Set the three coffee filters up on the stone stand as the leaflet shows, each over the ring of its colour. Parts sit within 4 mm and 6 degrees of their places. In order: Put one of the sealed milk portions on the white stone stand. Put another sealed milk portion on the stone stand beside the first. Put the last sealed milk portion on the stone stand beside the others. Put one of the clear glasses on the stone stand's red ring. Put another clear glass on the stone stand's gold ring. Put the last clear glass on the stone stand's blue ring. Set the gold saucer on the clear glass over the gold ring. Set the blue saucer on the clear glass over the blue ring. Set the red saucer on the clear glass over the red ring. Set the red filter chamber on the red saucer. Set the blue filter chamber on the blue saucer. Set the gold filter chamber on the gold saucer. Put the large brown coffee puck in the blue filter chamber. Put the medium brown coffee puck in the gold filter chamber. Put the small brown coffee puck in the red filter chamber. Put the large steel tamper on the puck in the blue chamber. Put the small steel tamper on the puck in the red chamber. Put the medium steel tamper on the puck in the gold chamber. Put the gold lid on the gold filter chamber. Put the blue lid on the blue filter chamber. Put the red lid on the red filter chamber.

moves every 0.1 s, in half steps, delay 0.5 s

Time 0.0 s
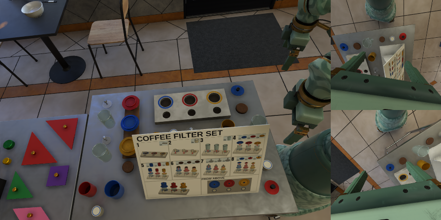C558 R597648391500600500469500405110e669588386 L573638317499600499470499405110e637588283

hold
L499498502
L491492511502502504500
L481480528505504509500e481496492
L470466545510506513500e465494486
L463456560512510517500e452490483
L465448571514512518500e444486481
L470444578517514518500e434480474
L481446576518518516500e428472469
L494454569515518514500e423464466
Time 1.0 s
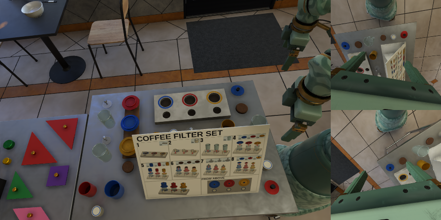C558 R597648391500600500469500405110e669588386 L571636320496600501468500405110e635587283

L508466555511518509500e419458460
L519484535507514501500e419450457
L525502510501510496500e423444453
L528518481496506492500e430438450
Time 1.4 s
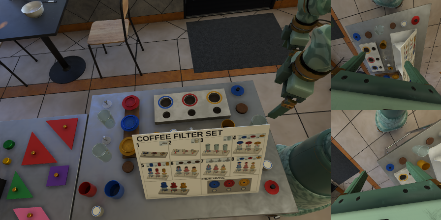C558 R596648391500600500469500405110e669588386 L564627332486598509462503408110e623584279

L526530454493500487500e436436448
L521534430488494483500e445436447
L515536415486486482500e454438449
L513534409485482483500e463440453
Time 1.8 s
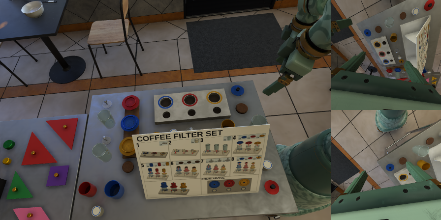C558 R597648391500600500469500405110e669588386 L563618346479596520450507414110e607576271

L510530409485480483500e472444458
L508524415487480485500e478452463
L505518428489482489500e485462471
L505512445491486493500e490472477
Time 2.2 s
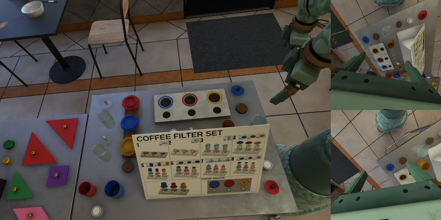C558 R597648391500600500469500405110e669588386 L569624339486598515449506414110e594563261

L503506464494490495500e494482488
hold
hold
hold
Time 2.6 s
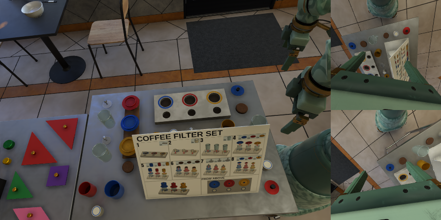C558 R596648391500600500469500405110e669587386 L571630320496600505462503407110e588551251

hold
R498496499 L501498498
R485490493499498504500
R464478487500494510500e485496519
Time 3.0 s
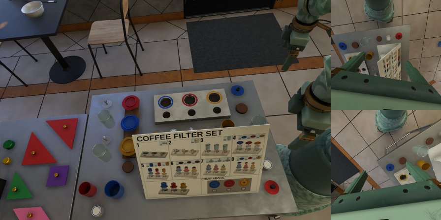C558 R596648391500600500469500405110e669587386 L572632312500600500470500405110e587547248

R445466480499492514500e476492534 L500500500
R431456474497490518500e466486544
R423448466495486519500e458480551
R428446459495484519500e453472560
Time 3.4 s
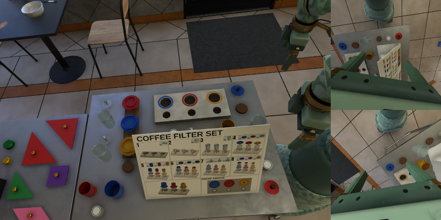C558 R596647391499600500469499405110e669587386 L572632312500600500469500405110e587547248

R441450459495482516500e453466567
R457456464496484512500e454456573
R474468478496486505500e453450577
R492482494497492498500e457442578
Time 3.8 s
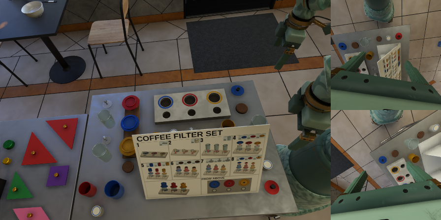C558 R584640386488599498476495403110e664586392 L572632312500600500469500405110e587547248

R509496515498498493500e463438577
R521504534500502487500e470432575
R532510553502508484500e476432570
R537510567503514482500e484436563
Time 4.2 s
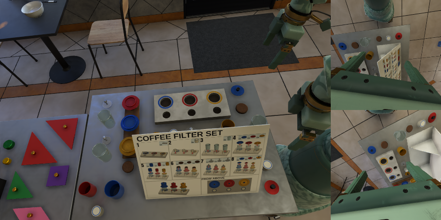C558 R572630378479598494489491401110e654579405 L572632312500600500469500405110e587547248

R538510572503518482500e491440554
R538508572503520482500e494446546
R534506564504520485500e497454536
R526504551503516490500e502468527
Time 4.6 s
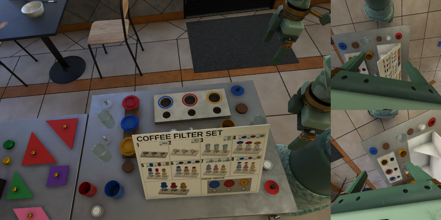C558 R575629382485599494489492401110e645566420 L572632312500600500469500405110e587547248

R517500533502510494500e502478517
R511500516e497488508
R505498504500502497500e499496502
hold
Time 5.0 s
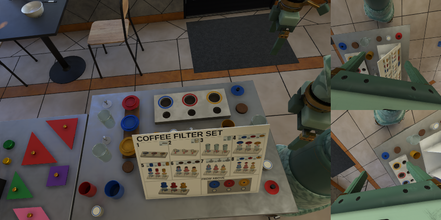C558 R582632396496600499476498403110e643554432 L572632312500600500469500405110e587547248

R500500500500500500500
R500500500
hold
hold
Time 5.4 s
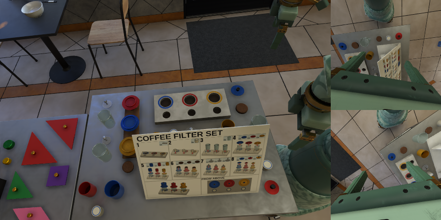C558 R585632402500600500470500405110e643548436 L572632312500600500469500405110e587547248

hold
Re499502504 Le497502498
R501498498 L500498500
Re501508506 Le496506495
Re501508506 Le496508495
Re499510507 Le496510495
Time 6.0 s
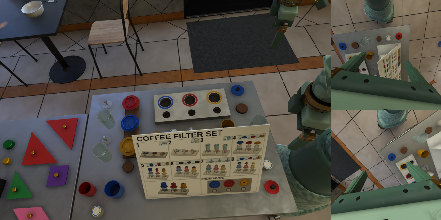C558 R585632403500600500469500405110e643549436 L572632312500600500469500405110e587547248

Re499508507 Le496510495
R500498500e499510507 Le496510495
Re499512507 Le496510495
Re501514508 Le495512494
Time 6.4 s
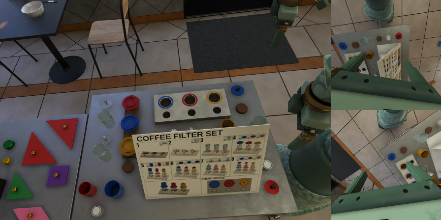C558 R585632402500600500469500405110e643549437 L572632312500600500469500405110e586548248

Re500514510 Le495514494
R500498500e498514509 Le495514494
Re498516509 Le495514494
Re500516510 Le494516495
